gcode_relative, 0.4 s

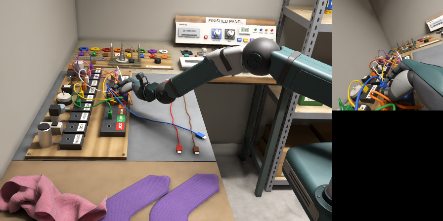R 586 670 64, 3 93 -37, 100 -2 2, 6, tips 15 31 124, 16 60 126, 7 45 64. Base. Camera -504 573 608, 87 -9 -49, -7 -100 6

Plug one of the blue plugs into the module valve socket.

G91 G1 X2.0 Y-11.6 Z0.0 A0.0 B0.0 C-0.8 S0.0
